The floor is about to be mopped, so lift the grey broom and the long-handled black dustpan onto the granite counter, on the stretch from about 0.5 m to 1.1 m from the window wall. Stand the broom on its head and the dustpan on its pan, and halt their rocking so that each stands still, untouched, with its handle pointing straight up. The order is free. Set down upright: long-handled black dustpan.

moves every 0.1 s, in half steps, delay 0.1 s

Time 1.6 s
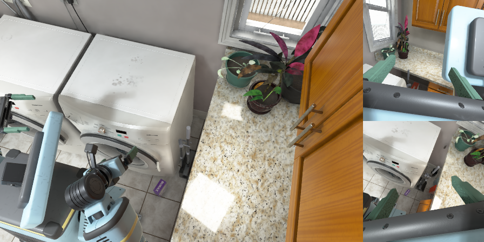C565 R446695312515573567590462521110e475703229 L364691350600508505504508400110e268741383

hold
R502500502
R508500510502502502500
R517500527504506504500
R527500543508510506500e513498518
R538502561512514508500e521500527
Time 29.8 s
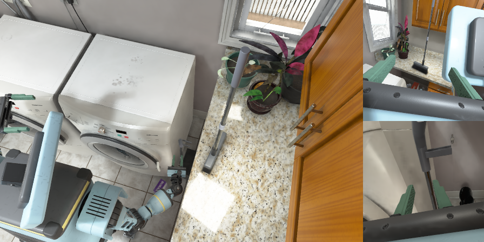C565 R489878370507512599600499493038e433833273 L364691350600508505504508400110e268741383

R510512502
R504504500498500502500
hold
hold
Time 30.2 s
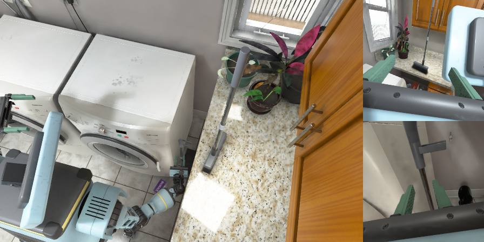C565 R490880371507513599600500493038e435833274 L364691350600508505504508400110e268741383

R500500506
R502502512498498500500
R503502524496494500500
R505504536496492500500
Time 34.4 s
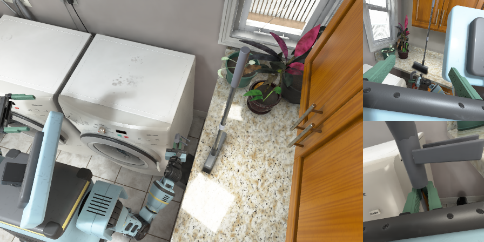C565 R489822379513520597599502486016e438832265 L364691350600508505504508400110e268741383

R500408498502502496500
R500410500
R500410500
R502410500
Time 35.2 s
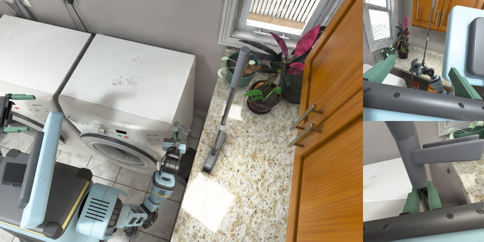C565 R490787380515520597599501484016e450829280 L364691350600508505504508400110e268741383

R504410502
R504412502502502496500
R504412502
R506412502
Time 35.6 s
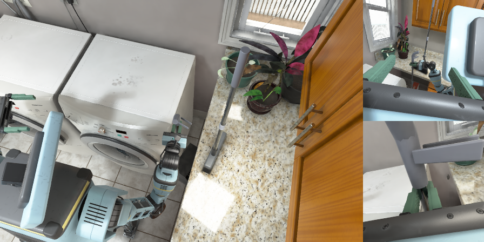C565 R491769380516519597599501484016e460823291 L364691350600508505504508400110e268741383

R506410502500502496500
R506414504e550450554
R506416502e546448552
R504428502
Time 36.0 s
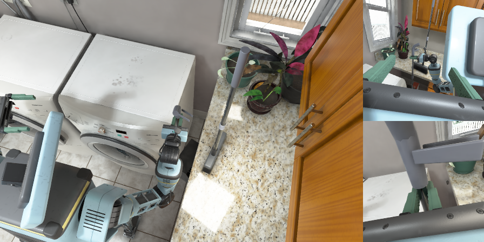C565 R493751381517519597598501483016e472812302 L364691350600508505504508400110e268741383

R502448500
R502470500
R500486500
hold
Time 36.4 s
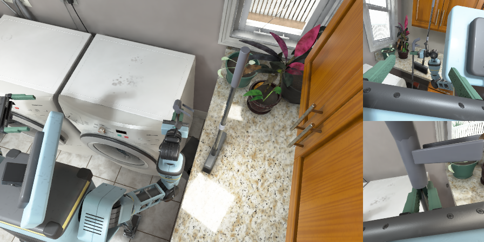C565 R494744381517519597598501483016e476807306 L364691350600508505504508400110e268741383

hold
hold
hold
R498496498498500496500
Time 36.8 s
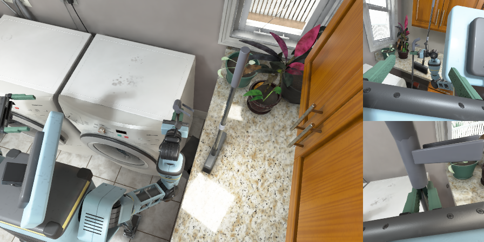C565 R493744381517519597598501483016e475807306 L364691350600508505504508400110e268741383

hold
hold
hold
Re521494473
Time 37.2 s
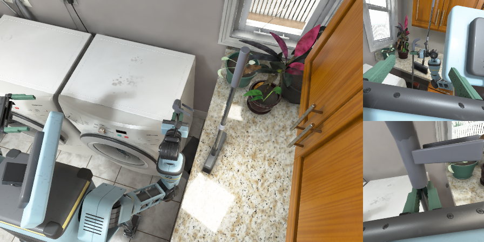C565 R493744381517519597598500483016e476807305 L364691350600508505504508400110e268741383

Re544484445
Re554474434
Re554468432
R498496498e552462432
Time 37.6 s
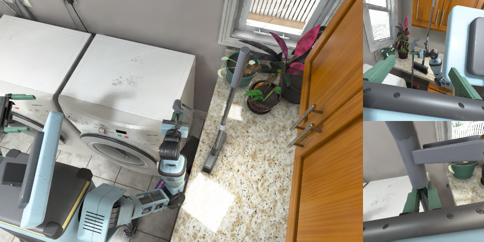C565 R493744381517519597598501482016e485802293 L364691350600508505504508400110e268741383

Re550456432
Re548450434
Re542446437
R500498498e538440439
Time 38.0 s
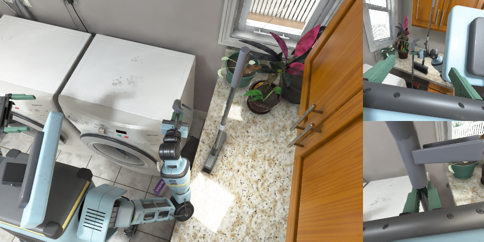C565 R493744381517518597598500483016e495793280 L364691350600508505504507400110e268741383

Re536436441
Re532432445
R498496498e528428451
Re524424455
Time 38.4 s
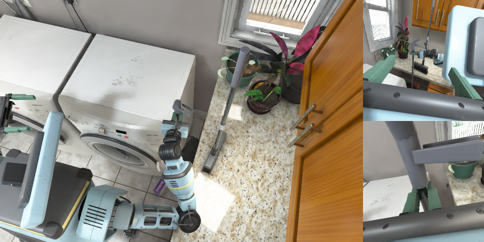C565 R493744381517518597598500482016e501779268 L364691350600508505504508400110e268741383

Re519426459
R500496498e515426461
R500496498498500496500e511430468
Re507440476
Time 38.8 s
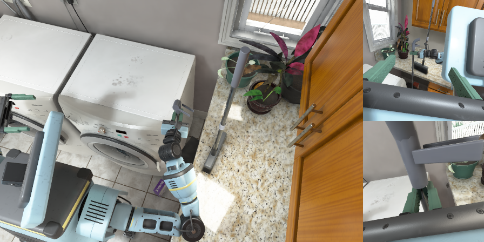C565 R493744381517518597598500483016e504765260 L364691350600508505504508400110e268741383

Re505448480
Re502458486
R498500500
hold
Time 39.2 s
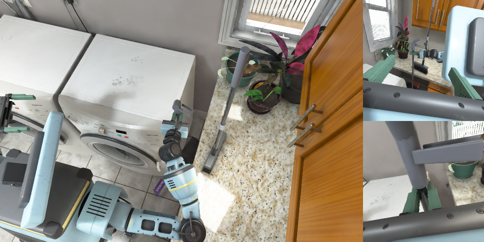C565 R493744381517519597598500483016e504758258 L364691350600508505504508400110e268741383

hold
hold
R496488496498502498500
R492480496498504498500
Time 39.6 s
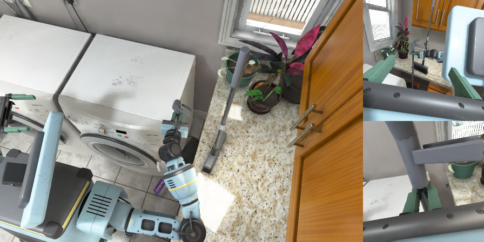C565 R493743381518519597598500482016e505757258 L364691350600508505504508400110e268741383

R486466494500508498500
R480454489500510496500
R475440483500512496500
R473434477498514496500
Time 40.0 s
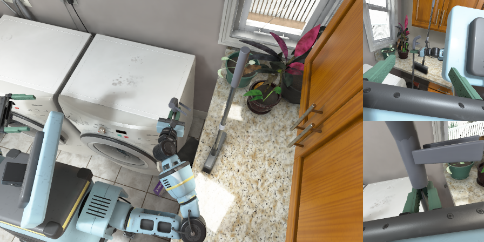C565 R490735379524519595597500475016e505747259 L364691350600508505504508400110e268741383

R467430473498516496500
R465432469498516496500
R459438467498514496500
R455442462498514496500
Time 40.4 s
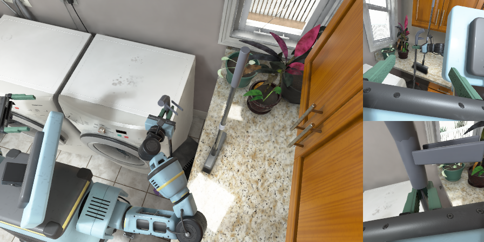C565 R482721373535519592594500465016e502729259 L364691350600508505504508400110e268741383

R451444460498514496500
R447446458500512496500
R443448456500510496500e470436493
R441450456498506496500e466440491
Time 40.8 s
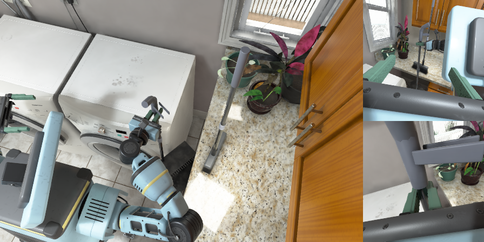C565 R471710364543519588590500456016e496713257 L364691350600508505504508400110e268741383

R443448456498504498500e463442483
R446444452
R448440452500498496500
R452438454500494496500
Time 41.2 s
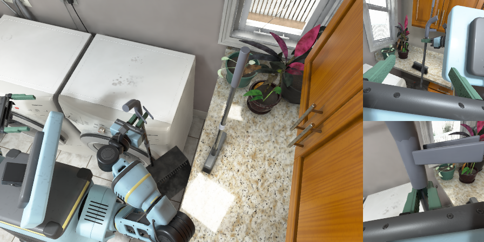C565 R459699354544520588590500455016e488703253 L364691350600508505504508400110e268741383

R455436458498490496500
R459434463500488496500
R459432467500486498500
R459430473500486498500
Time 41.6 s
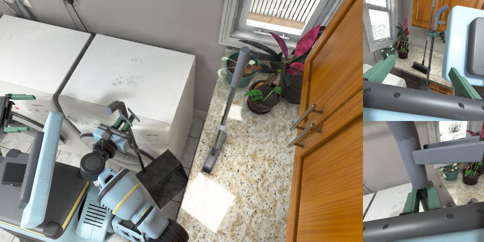C565 R449685345536520591593499464016e484700248 L364691350600508505504508400110e268741383

R461428477502484498500
R463428481502484498500
R467426483502482498500
R469424485500484496500
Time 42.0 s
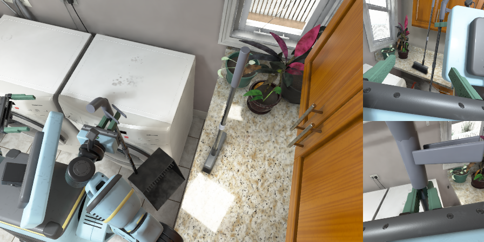C565 R441670341524520595597500476016e480697246 L364691350600508505504508400110e268741383

R475424483500484496500e486482508
R479424479502486498500e488484510
R489426476502490498500
R499428474502492498500
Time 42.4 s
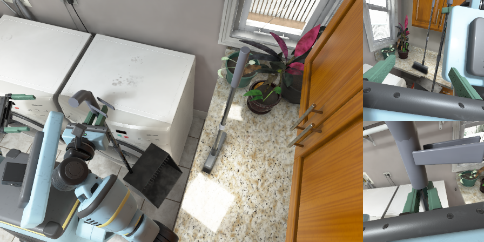C565 R437655337514520597599499486016e477693247 L364691350600508505504508400110e268741383

R509432470502494498500
R519434467
R533438461
R545442458
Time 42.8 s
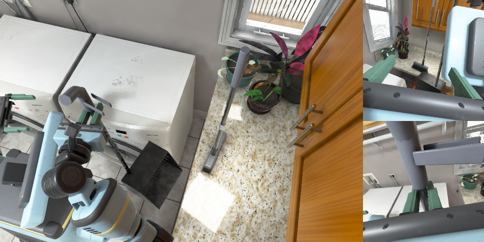C565 R441642329511520597599500489016e474690247 L364691350600508505504508400110e268741383

R558450456502506496500
R564456454502510496500e500502496
R568464456500512498500
R571470458500512498500
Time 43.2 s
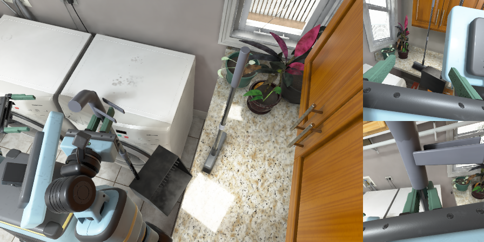C565 R455633320516520597599499484016e474690246 L364691350600508505504508400110e268741383

R571474458500512498500
R571476458502514498500
R571480460502516498500
R571482462500516498500
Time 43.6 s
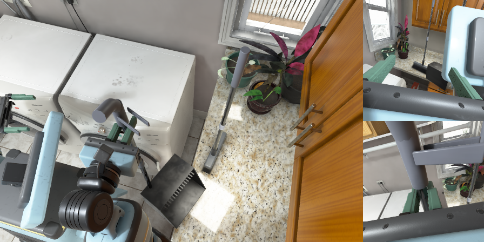C565 R473628310527520594596500473016e474691244 L364691350600508505504508400110e268741383

R573482464500516498500
R571486466500518498500e502502500
R573488469500518498500e502504502
R575490475500518498500
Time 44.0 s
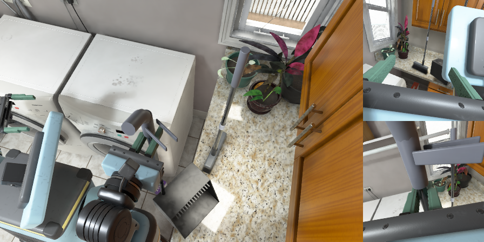C565 R487626303537520591593500462016e474691243 L364691350600508505504508400110e268741383

R577494481500520498500
R575494485500520496500
R576498491500518496500
R578500499500518498500
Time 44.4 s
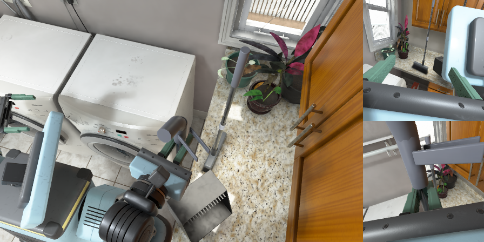C565 R504626300550519585586499450016e474692244 L364691350600508505504508400110e268741383

R578506505500518498500
R576510511500518498500
R574514515498518498500
R571518518498516498500e519510521
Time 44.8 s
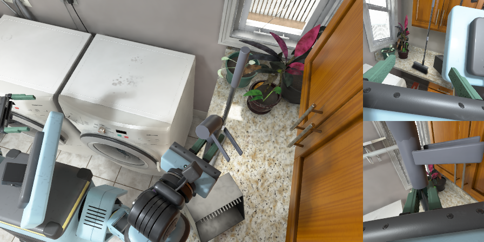C565 R521629302561519577579499438016e477693246 L364691350600508505504508400110e268741383

R567522522498516498500e523514519
R565528526500514500500
R555528524500512500500
R545532522498510500500
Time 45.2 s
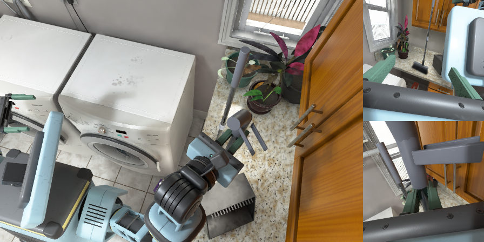C565 R536635307569519570572500430016e482697249 L364691350600508505504508400110e268741383

R531528517498508498500
R524522513496506498500
R514514506
R506508504
